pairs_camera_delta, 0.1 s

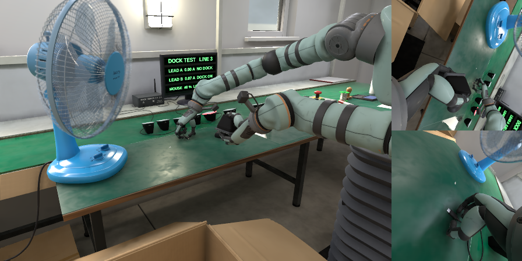R -39 31 1021, 2 94 33, -85 19 -49, 12, tips 14 23 90, 15 57 91, 5 37 62. L 86 -19 716, -36 -36 86, 29 -92 -26, 38, tips 13 -14 105, 18 -65 105, 3 -65 105. Camera 1118, -1 -94 -33

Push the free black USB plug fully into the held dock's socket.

R: position x=+0 y=+1 z=+0 rotation rx=+0.1 ry=+0.0 rz=+0.0 grip=+1 thumb thumb_x=+0 thumb_y=+0 thumb_z=-1 index index_x=-1 index_y=+0 index_z=+0 middle middle_x=+0 middle_y=+0 middle_z=+0 | L: position x=+0 y=+0 z=+0 grip=-14 thumb thumb_x=+4 thumb_y=-39 thumb_z=-15 index index_x=-1 index_y=+27 index_z=-8 middle middle_x=+0 middle_y=+15 middle_z=-4
